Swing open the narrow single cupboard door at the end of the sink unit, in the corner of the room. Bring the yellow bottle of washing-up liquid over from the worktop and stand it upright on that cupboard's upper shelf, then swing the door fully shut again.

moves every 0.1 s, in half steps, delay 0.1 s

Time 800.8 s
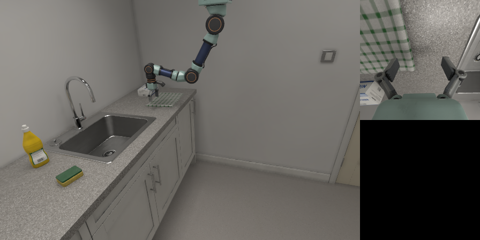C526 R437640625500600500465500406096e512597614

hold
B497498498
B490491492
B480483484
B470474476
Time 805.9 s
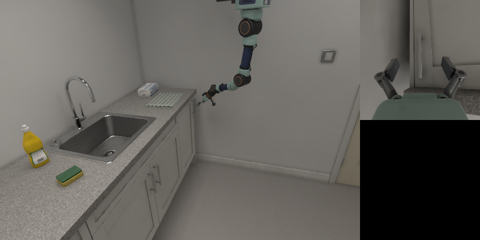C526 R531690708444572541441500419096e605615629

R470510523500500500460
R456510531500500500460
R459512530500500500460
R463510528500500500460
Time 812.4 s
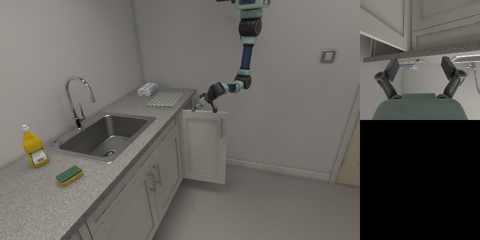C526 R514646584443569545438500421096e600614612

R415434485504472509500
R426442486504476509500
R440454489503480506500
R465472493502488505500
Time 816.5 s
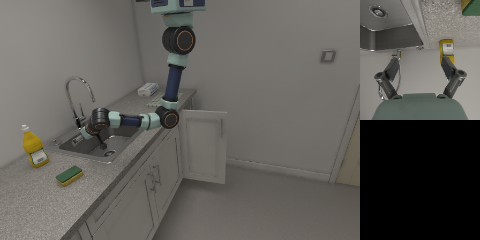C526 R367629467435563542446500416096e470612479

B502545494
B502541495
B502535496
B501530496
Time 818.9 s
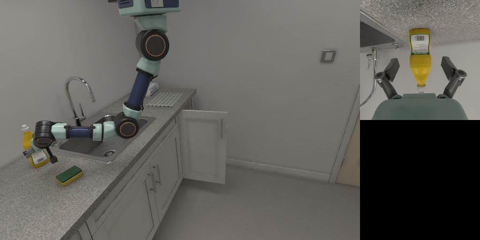C526 R323631454438563546441500420096e430606454

R466504525
R455508533500498500500
R452508536
R451508537500496500500
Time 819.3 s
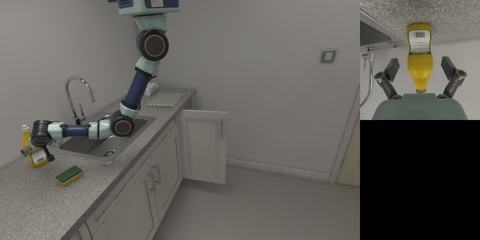C526 R315632459437563546441500419096e425604455

R449506536
R458506532
R467504523
R484504514
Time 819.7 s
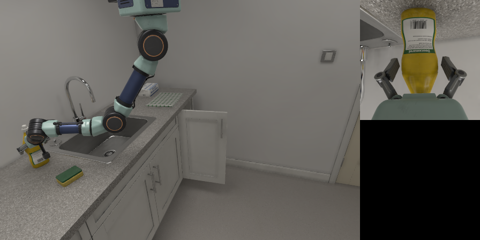C526 R305633466437563545442500419096e417599457

hold
hold
R500500500499498502476
hold
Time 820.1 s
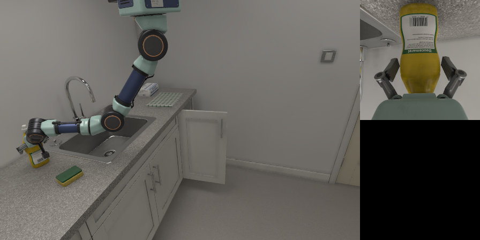C526 R304634467436563545442500418096e416598457

R500500500500500500500
hold
hold
hold
hold
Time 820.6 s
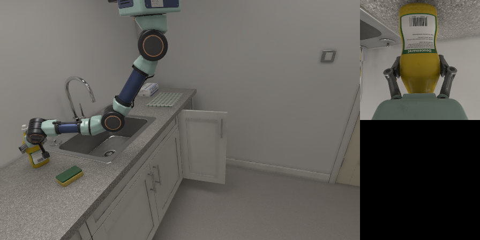C526 R304634467436563544443499418076e416598458

hold
R503474499
R510448498500498500500
R529434504500490500500
R556442514500480500500
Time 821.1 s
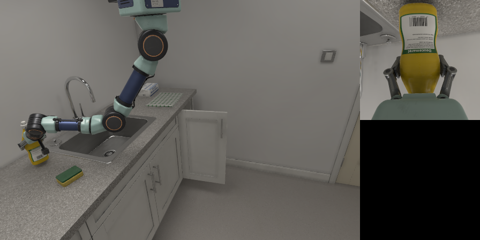C526 R306627467436563543444499417076e417599458

R583464523500472500500
R598484529502466501500
R605494533502462501500
R607494537501460503500
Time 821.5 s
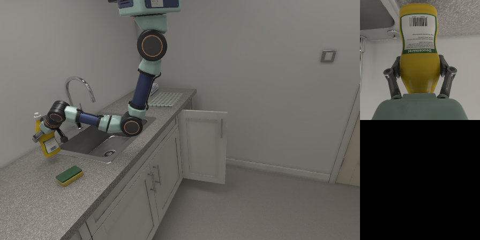C526 R324621472428563528464500407076e434609464

R602492538501462503500
R604492539502462501500
R605490540500462500500
R603488541500462500500
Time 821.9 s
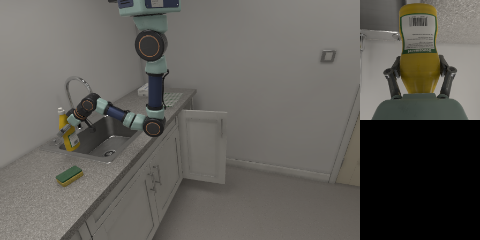C526 R346620480423563506492499400076e458615469

R604486544502462501500
R600488542502462501500
R586488534502468501500
R567488527502474501500
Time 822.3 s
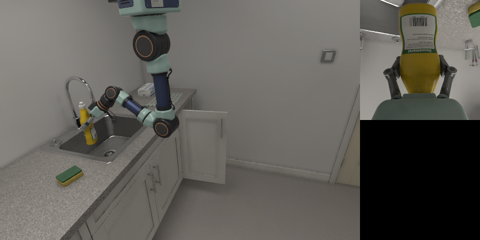C526 R368618489424563485519499402076e472615466

R535494514500486500500
R512496507500494500500
R500498500
hold
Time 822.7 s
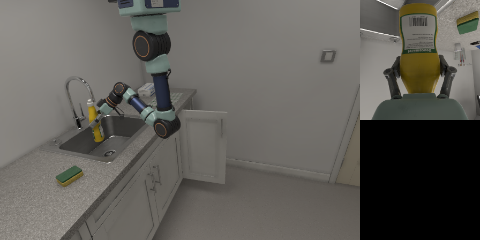C526 R374618491425563478528500404076e473615463

hold
B500497500
B501492499
B502486498
B503481497
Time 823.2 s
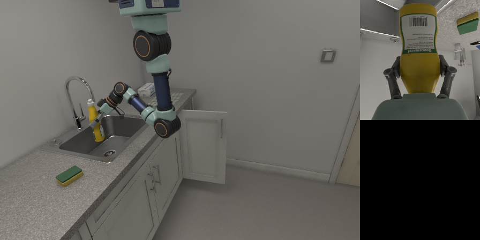C526 R375618492425563478528500404076e474615464

B504476496
B505470495
B506464495
B506460494
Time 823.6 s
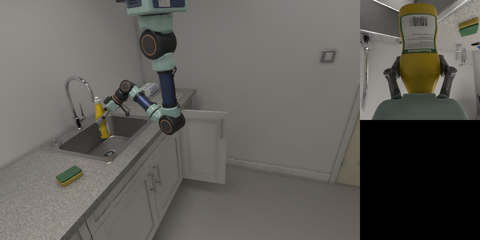C526 R381618501425563479527500404076e480615472

B507456494
B508452493
B508447492
B509442491
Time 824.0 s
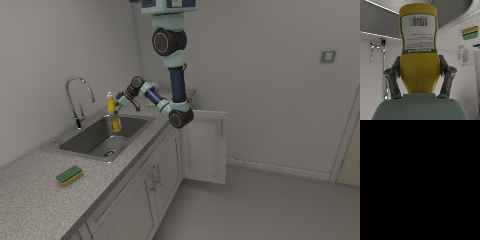C526 R393618518424563480525500403076e491615487

B509439491
B510436490
B510433490
B511431490
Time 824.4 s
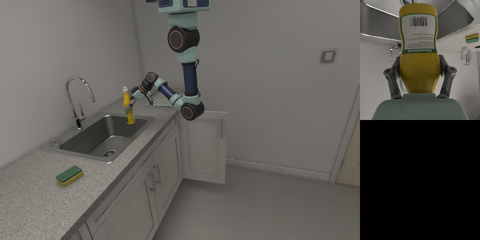C526 R410618540424563482522500403076e508615507

B511430490
B511428489
B511427489
B511426489
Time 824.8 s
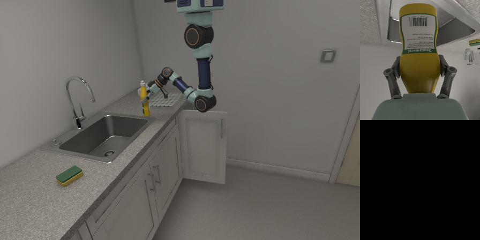C526 R431618567423563485519500402076e528615530

B511425489
B511425489
B511427489
B511426489
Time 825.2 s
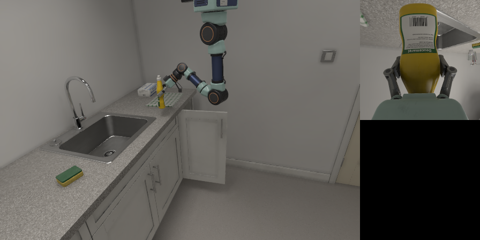C526 R454618593423563487516500401076e549615553

B511428489
B511431490
B511431490
B510434490
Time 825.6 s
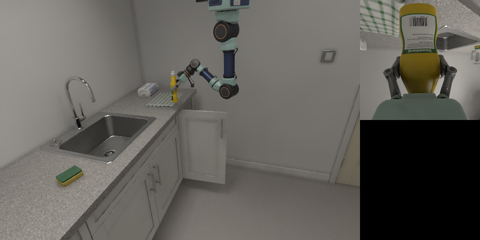C526 R477618618423563490513500401076e571615576

B509438490
B509441491
B508444492
B508448492
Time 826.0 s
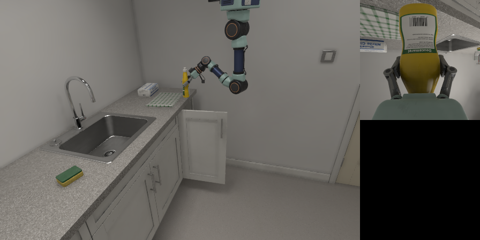C526 R498618640422563492510500401076e591615594

B507452493
B507458494
B506461494
B505466495
